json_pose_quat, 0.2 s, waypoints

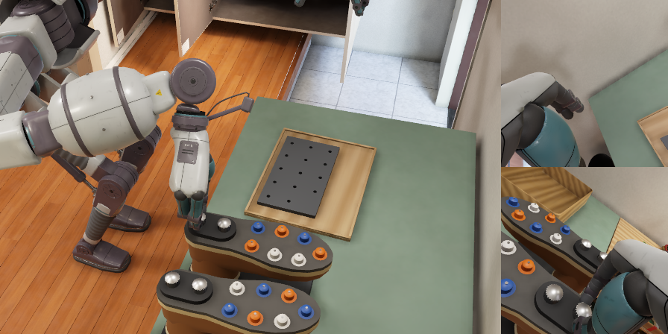R 623 -612 197, 1 0 -100, 8 -100 0, 7, tips 21 39 153, 23 78 154, 9 56 78. L 760 -25 347, 0 0 -100, -100 0 0, 119, tips 22 14 152, 30 -130 154, 6 -130 154. Base. Camera 922 -1331 1052, -19 70 -69, 97 26 0
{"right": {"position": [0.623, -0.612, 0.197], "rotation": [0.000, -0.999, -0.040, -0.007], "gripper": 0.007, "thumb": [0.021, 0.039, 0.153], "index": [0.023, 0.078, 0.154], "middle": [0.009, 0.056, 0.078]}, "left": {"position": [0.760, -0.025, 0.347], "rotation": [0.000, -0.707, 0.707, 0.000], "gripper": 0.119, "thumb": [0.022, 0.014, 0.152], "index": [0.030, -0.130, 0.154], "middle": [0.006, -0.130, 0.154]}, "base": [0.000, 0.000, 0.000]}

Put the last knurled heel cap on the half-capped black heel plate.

{"right": {"position": [0.624, -0.611, 0.196], "rotation": [-0.001, -1.000, -0.010, -0.002], "gripper": 0.000, "thumb": [0.025, 0.053, 0.150], "index": [0.025, 0.066, 0.151]}, "left": {"position": [0.760, -0.024, 0.346], "rotation": [0.000, -0.707, 0.707, 0.001]}}
